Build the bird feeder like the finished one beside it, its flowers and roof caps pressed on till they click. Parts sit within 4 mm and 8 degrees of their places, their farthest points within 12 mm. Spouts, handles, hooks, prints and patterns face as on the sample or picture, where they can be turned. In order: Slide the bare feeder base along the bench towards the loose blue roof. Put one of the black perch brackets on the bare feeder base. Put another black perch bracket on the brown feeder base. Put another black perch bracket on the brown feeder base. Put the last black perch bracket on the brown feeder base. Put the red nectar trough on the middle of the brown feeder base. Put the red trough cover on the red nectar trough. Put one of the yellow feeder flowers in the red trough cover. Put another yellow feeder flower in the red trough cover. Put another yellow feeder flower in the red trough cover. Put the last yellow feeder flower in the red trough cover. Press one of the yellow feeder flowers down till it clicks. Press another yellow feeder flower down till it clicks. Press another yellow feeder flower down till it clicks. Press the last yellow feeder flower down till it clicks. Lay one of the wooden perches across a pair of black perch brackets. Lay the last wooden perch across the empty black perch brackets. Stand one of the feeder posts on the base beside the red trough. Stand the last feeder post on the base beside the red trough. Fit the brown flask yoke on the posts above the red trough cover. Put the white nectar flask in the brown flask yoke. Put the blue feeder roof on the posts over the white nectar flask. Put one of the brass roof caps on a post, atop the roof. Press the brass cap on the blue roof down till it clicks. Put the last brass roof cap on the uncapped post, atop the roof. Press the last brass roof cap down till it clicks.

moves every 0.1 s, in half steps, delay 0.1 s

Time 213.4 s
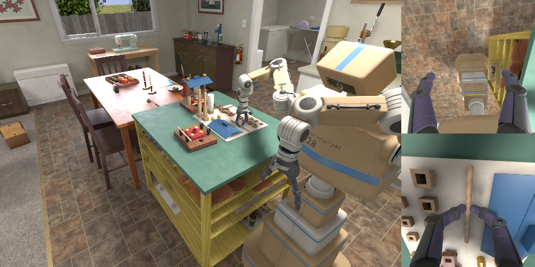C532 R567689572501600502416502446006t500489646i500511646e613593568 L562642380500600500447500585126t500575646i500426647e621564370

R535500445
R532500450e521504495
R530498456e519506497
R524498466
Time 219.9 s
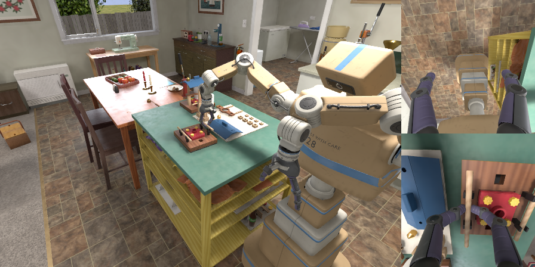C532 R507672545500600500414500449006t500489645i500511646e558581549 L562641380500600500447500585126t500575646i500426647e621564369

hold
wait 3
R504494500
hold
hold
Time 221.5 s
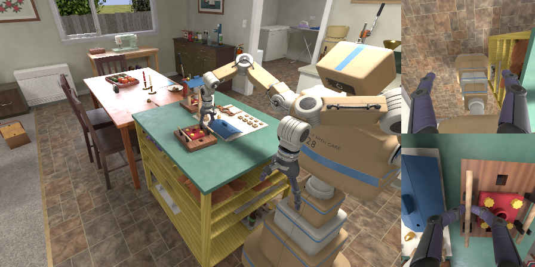C532 R507675544499600501414500448006t500489645i500511646e558582550 L562641380500600500447500585126t500575646i500426647e621564369

R504508500
R504508500
R504508500
R503508499
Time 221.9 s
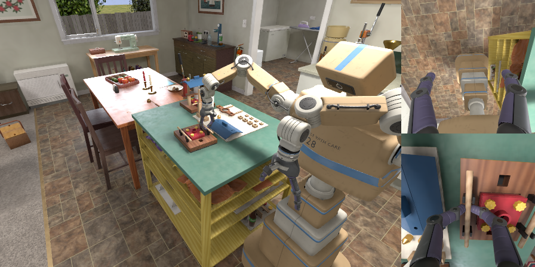C532 R507677544499600501414500448006t500489645i500511646e558584551 L562641380500600500447500585126t500575646i500426647e621564369

R504506500
R504502500
R504500500
Rt500508496i500488494
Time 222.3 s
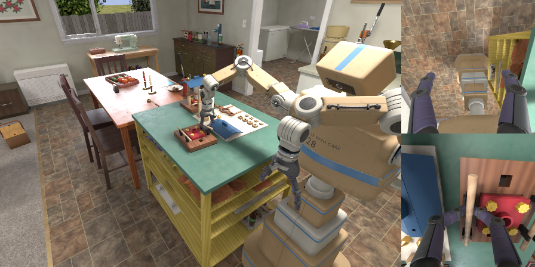C532 R507679544499600501414500449000t500494644i500504643e558585551 L562641380500600500447500585126t500575646i500426647e621564369

Rt500497502i500504503
Rt500488503i500514504
Rt500489502i500513503
R504498500
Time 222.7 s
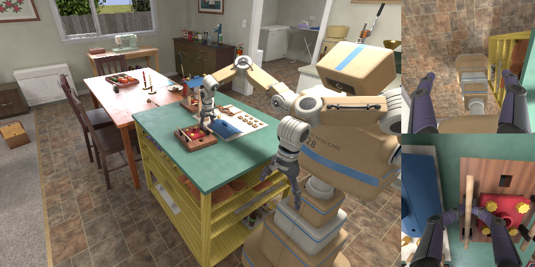C532 R507679544499600501414500448008t500487646i500511646e557585551 L562641380500600500447500585126t500575646i500426647e621564369

hold
hold
R503496499
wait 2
R500490504t500502500i500497499
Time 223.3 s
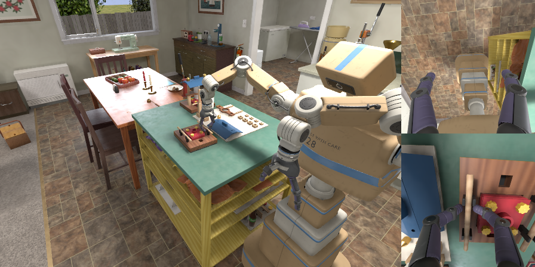C532 R507679544499600501414500448019t500482646i500517647e557585551 L562641380500600500447500585126t500575646i500426647e621564369

R497484507t500505498i500491497
R498484506t500502499i500496499
R500490504t500500501i500501501
hold
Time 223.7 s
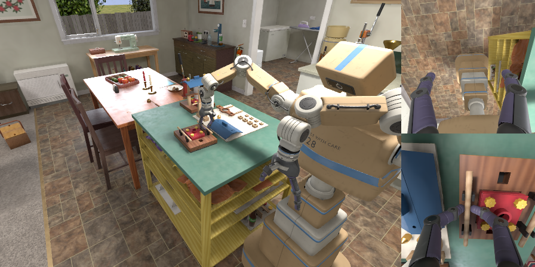C532 R506677545499600501414500449011t500485645i500512645e557584550 L562641380500600500447500585126t500575646i500426647e621564369

Rt500499501i500503501
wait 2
Rt500506500i500495500
R503494497
Rt500506500i500495500
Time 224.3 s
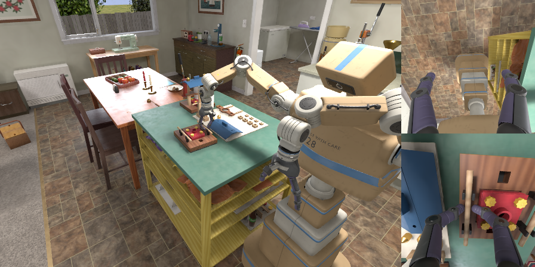C532 R506677546499600501414500449011t500487647i500513647e557584550 L562641380500600500447500585126t500575646i500426647e621564369

R506496496t500502499i500497499
R507496494t500505497i500492496
R507496494t500506497i500491496
Rt500507497i500491496
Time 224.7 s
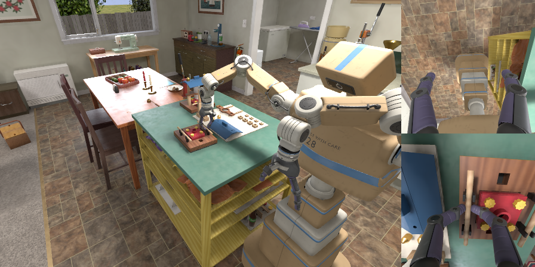C532 R506677545499600501414500448008t500488646i500512647e557584550 L562641380500600500447500585126t500575646i500426647e621564369

hold
hold
R504498500t500503499i500496499
Rt500499500i500500501
Rt500498500i500502500
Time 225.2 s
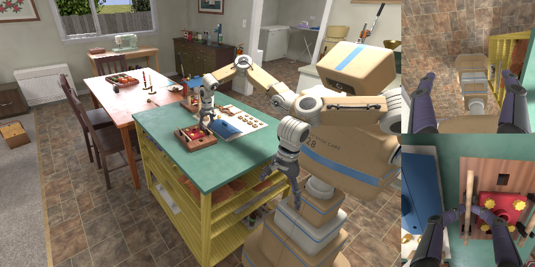C532 R506677545499600501414500448008t500488646i500512647e557584550 L562641380500600500447500585126t500575646i500426647e621564369

Rt500496500i500504499
R504494500t500494500i500506499
R504490500i500505500
R503472499
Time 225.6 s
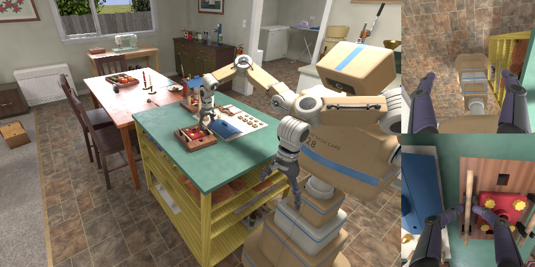C532 R506677545499600501414500449018t500483646i500517646e558584551 L562641380500600500447500585126t500575646i500426647e621564369

R503458499i500501500
R504466500
R504484500
hold
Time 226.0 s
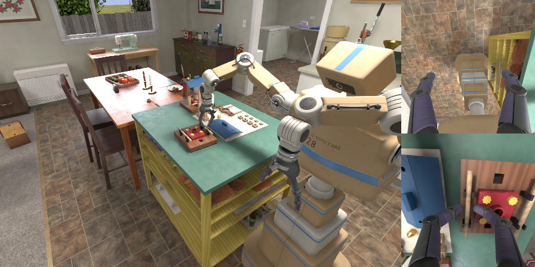C532 R506671545499600501414500449021t500481646i500518647e559581550 L562641380500600500447500585126t500575646i500426647e621564369

hold
R502488516502500501500t500494500i500506500e497492492
R502480533506500502500t500491500i500509500e503486493
R501470552509502506500
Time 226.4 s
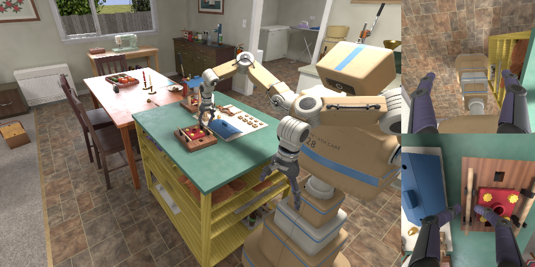C532 R506670547499600502414500449027t500478646i500521647e559580549 L562642380500600500447500585126t500575646i500426647e621564369

R501462567512504507500
R503458579514504508500
R506456584514504508500
R511454586514504508500
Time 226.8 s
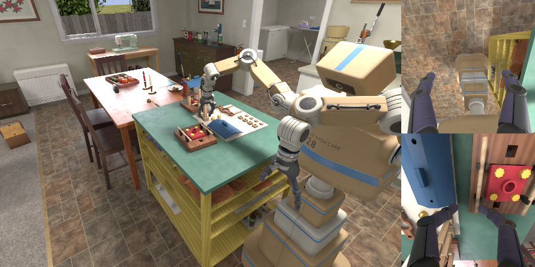C532 R506663562494599510413500450039t500472646i500527647e562576549 L562641380500600500447500585126t500575646i500426647e621564369

R518454585516504508500
R530458583517504507500
R534458582517504507500
R513458581516504508500
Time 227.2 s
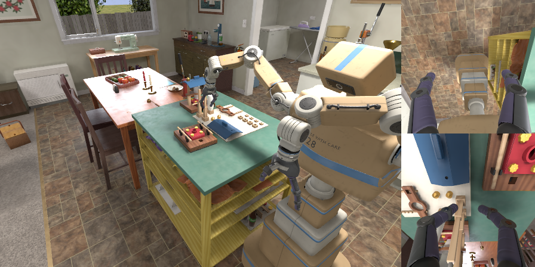C532 R510654580489597520412500453039t500472646i500527647e569573551 L562641380500600500447500585126t500575646i500426647e621564369

R491458578514504508500
R478464567513504505500
R478472551511502504500
R487490532509502504500
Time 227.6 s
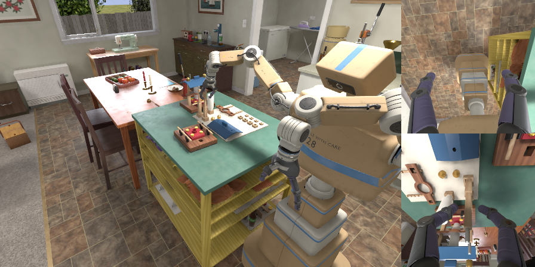C532 R507647596486594529411500455039t500472646i500527647e568572550 L562642380500600500447500585126t500575646i500426647e621564370

R497506512
R504510501
R503504499
R503500497
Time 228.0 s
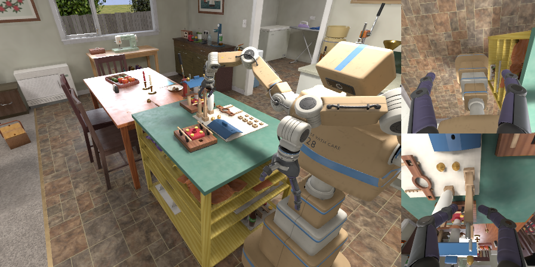C532 R506648599485593532410501456039t500472646i500527647e566574550 L562641380500600500447500585126t500575646i500426647e621564369

hold
hold
hold
R505516498500496500500t500506500i500495500
R503536497499492502500
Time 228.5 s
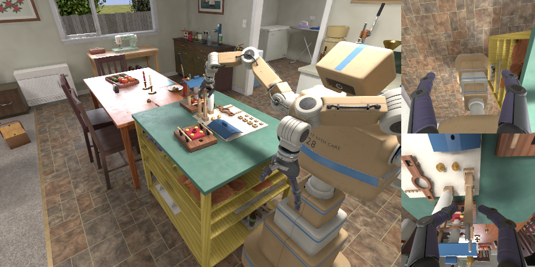C532 R506648599485593532410501456039t500472646i500527647e566574550 L562641380500600500447500585126t500575646i500426647e621564369

R503550497t500506500i500495500
R505548498500498500500t500506500i500495500
R505540498t500506500i500495500
R503528499t500506500i500495500
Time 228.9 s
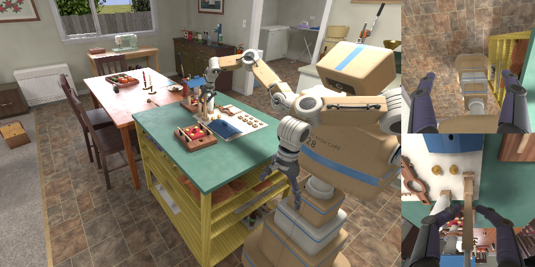C532 R506658598483593531412500453026t500480646i500522647e567578554 L562641380500600500447500585126t500575646i500426647e621564369

R504516500t500506500i500495500
R504508500t500506500i500495500
Rt500506500i500495500
R503498499t500505498i500494498
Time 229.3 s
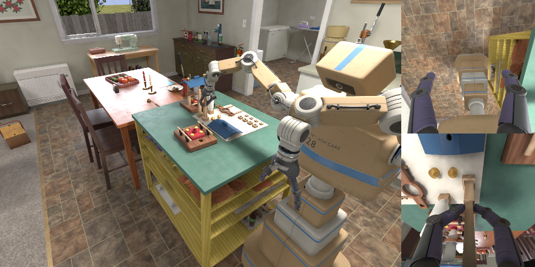C532 R506662598483593532412500453013t500487647i500516647e567581555 L562641380500600500447500585126t500575646i500426647e621564369

Rt500514493i500479490
Rt500522487i500466481
Rt500525485i500463477
Ri500463478
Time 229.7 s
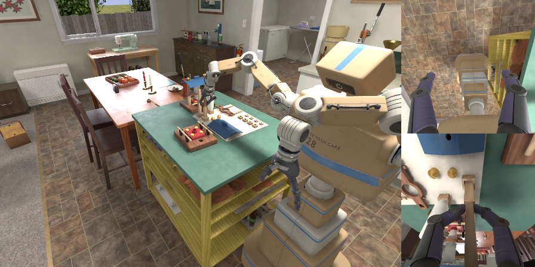C532 R506663598483593532412500453009t500490645i500515646e567581555 L562642380500600500447500585126t500575646i500426647e621564369

R504494500
R504482500
R504468500e496484488
R503454497
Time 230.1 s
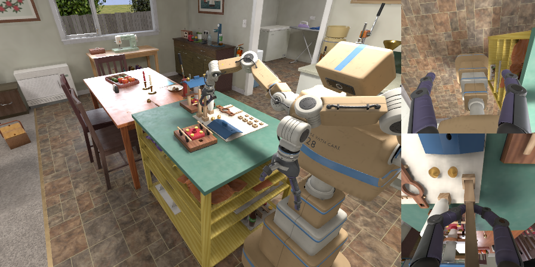C532 R506661598483593531412500453009t500490645i500515646e567580555 L562641380500600500447500585126t500575646i500426647e621564369

R501442492
R484440466500498500500
R464442434
R450454414499498502500
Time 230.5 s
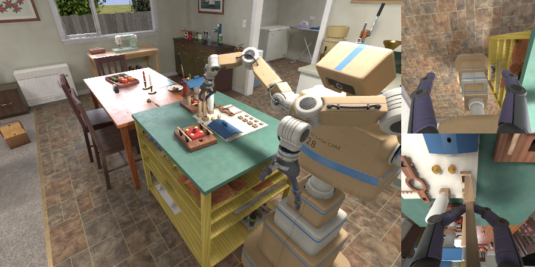C532 R503650594483593531412500452009t500490645i500515646e566574551 L563641380500600500447500585126t500575646i500426647e621564369

R448466408499498502500
R447476406
R447484406497498501500
R446496408
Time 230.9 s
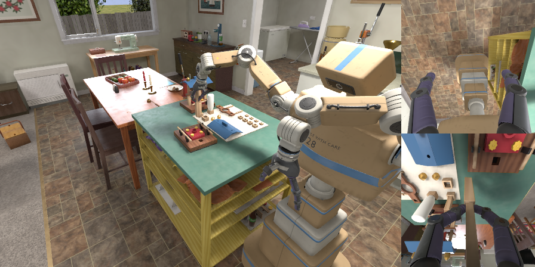C532 R491644574482593532413500451009t500490645i500515646e559570541 L562642380500600500447500585126t500575646i500426647e621564369

R447508410499498502500
R458528427499498502500
R474540451
R490538477497498503500
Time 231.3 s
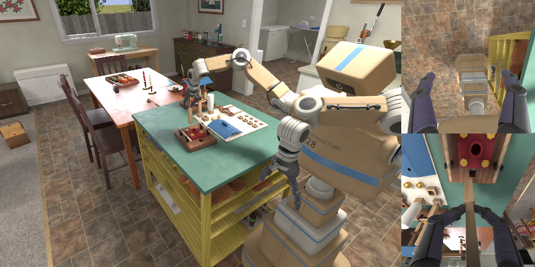C532 R480648558482593531413499450009t500490645i500515646e549571530 L562642380500600500447500585126t500575646i500426647e621564369

R499528491
R503514497
R503506497
Rt500523487i500462477
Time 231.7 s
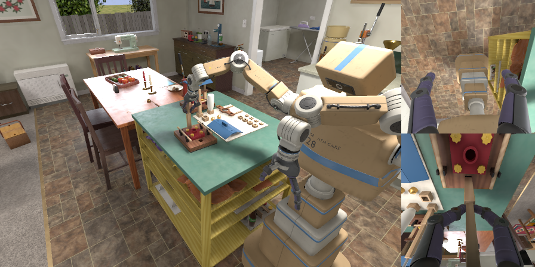C532 R479654556480593530414498450009t500490645i500515646e548574531 L562641380500600500447500585126t500575646i500426647e621564369

hold
hold
hold
R506498502499500502500
R507502503499498504500
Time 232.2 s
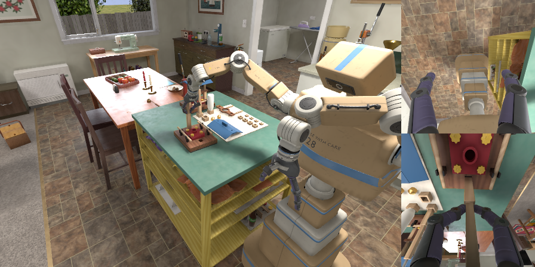C532 R479654556480593530414498450009t500490645i500515646e548574531 L562641380500600500447500585126t500575646i500426647e621564369

R507506503
R506508500499500502500
R504508500
R503506499
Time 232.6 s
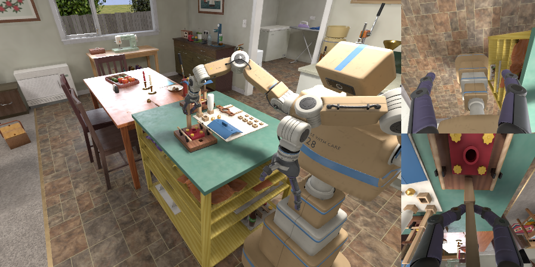C532 R480656556478593529414496449009t500490645i500515646e549575534 L562641380500600500447500585126t500575646i500426647e621564369

R504506500
R505508498
R504512500
hold
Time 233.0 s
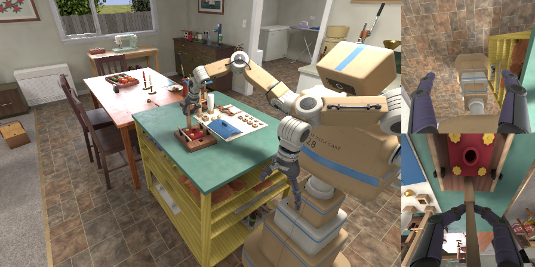C532 R480658556478593529414495449009t500490645i500515646e549576535 L563641380500600500447500585126t500575646i500426647e621564369

R503496499500500500500
R504496500
hold
hold
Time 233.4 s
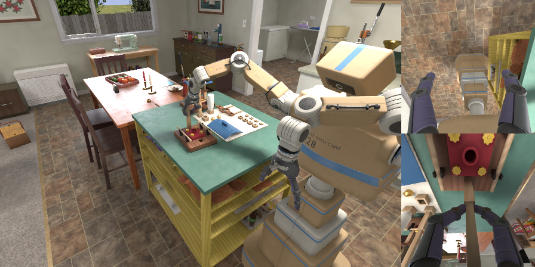C532 R479658556478593529414495449009t500490645i500515646e549576535 L562642380500600500447500585126t500575646i500426647e621564370

hold
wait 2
R504500500
R504506500
R504510500
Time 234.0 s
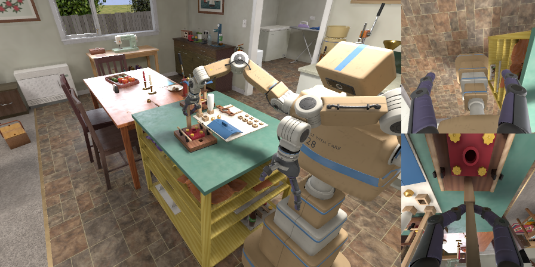C532 R480658556478593529414495449009t500490645i500515646e549576535 L562641380500600500447500585126t500575646i500426647e621564369

R504514501
R504518501
R504522501
R506524502
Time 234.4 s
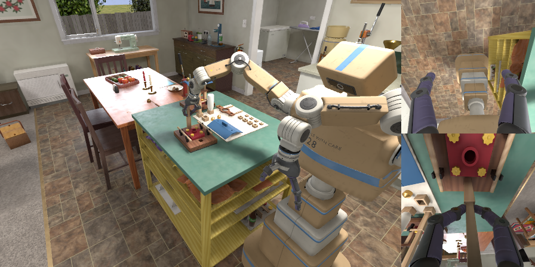C532 R479659556477593529414495449009t500490645i500515646e548576535 L563641380500600500447500585126t500575646i500426647e621564370

R506524502
R506524502
R506524502
R507524505
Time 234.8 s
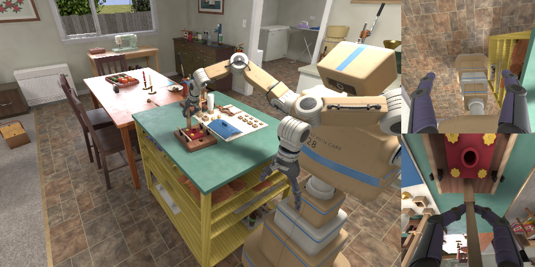C532 R479661556477593529414495449009t500490645i500515646e548578536 L563642380500600500447500585126t500575646i500426647e621564370

R507524505500500496500
R507524503
R507524503
R507526503t500524486i500463479
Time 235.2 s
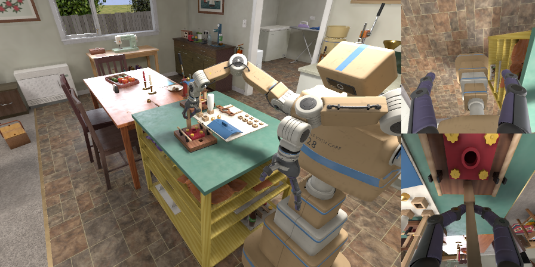C532 R479663556478593529414495449009t500490645i500515646e547579536 L563642380500600500447500585126t500575646i500426647e621564370

R504496500500500500500
hold
R501498503
R506498500501500498500
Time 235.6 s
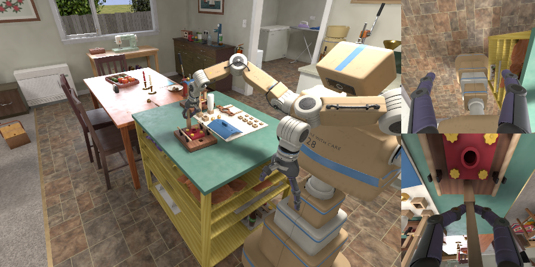C532 R479663556477593529414495449009t500491645i500515646e548579536 L562642380500600500447500585126t500575646i500426647e621564370

hold
hold
R511498500
R513498501
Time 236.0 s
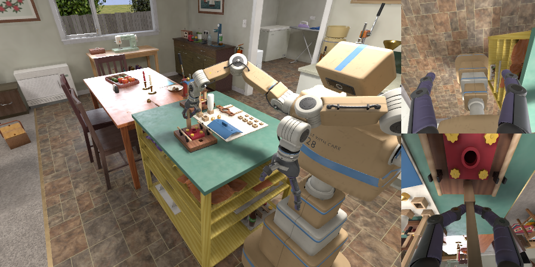C532 R479663556478593529414495449009t500491645i500515646e547579536 L562641380500600500447500585126t500575646i500426647e621564370

hold
R508498501
hold
hold
hold
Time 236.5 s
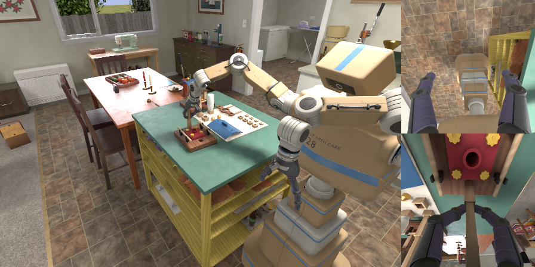C532 R480663556477593529414495449009t500490645i500515646e548578537 L562641380500600500447500585126t500575646i500426647e621564369

R504500500
R504504500
R504508500501500498500
R506514502
R507518503
R507522503500500496500
